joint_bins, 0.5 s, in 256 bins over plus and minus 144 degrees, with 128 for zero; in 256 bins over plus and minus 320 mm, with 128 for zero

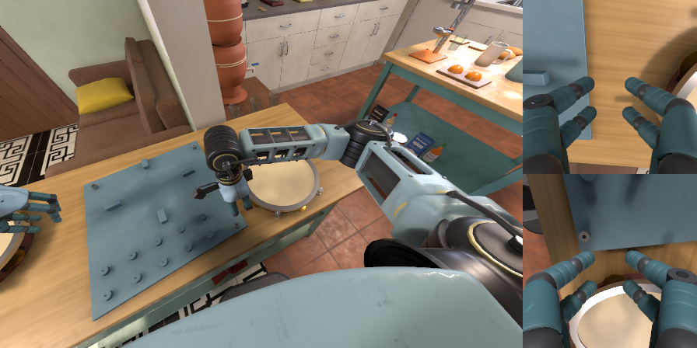R joints 72 24 -80 115 -105 99 -102, 361 -22 92, 0 -1 -100, 99 17 0, 30, tips 18 -23 132, 19 23 131, -19 22 131, -19 -23 131. L joints 105 75 -116 82 -84 80 112, 471 492 90, 0 -1 -100, -28 96 -1, 30, tips 18 23 131, 19 -24 131, -19 -23 131, -19 22 131. Torso joints 682. Base. Head -18 54. Camera 123 -20 552, 55 -18 -82, -30 -95 0

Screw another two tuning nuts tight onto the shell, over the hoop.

130 122 126 125 129 127 109 70 128 128 128 128 128 128 128 128 128 128 128 128 126 127 129 117 130 128 143 69 128 128 128 128 128 128 128 128 128 128 128 128 128 128 128 128 128 128
